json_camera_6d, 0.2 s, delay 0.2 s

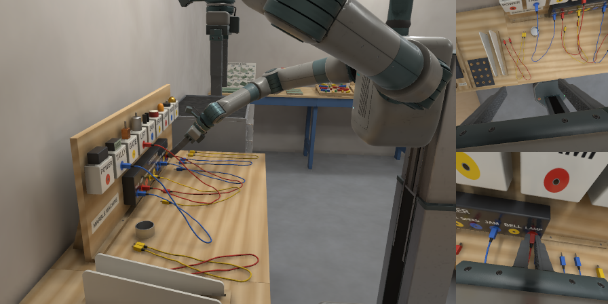R -239 8 1550, -72 64 28, 8 -31 95, 12. L -20 -161 886, -1 95 31, 8 -31 95, 128. Base. Camera 583, 1 -95 -31
{"right": {"position": [-0.239, 0.008, 1.550], "rotation": [-0.693, -0.701, -0.170, 0.085, -0.313, 0.946], "gripper": 0.012}, "left": {"position": [-0.020, -0.161, 0.886], "rotation": [-0.996, -0.037, 0.075, 0.083, -0.311, 0.947], "gripper": 0.128}, "base": [0.000, 0.000, 0.000]}

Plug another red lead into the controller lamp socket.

{"right": {"position": [-0.238, 0.007, 1.550], "rotation": [-0.691, -0.702, -0.171, 0.085, -0.313, 0.946], "gripper": 0.024}, "left": {"position": [-0.020, -0.161, 0.886], "rotation": [-0.997, -0.037, 0.075, 0.083, -0.312, 0.946], "gripper": 0.128}, "base": [0.000, 0.000, 0.000]}
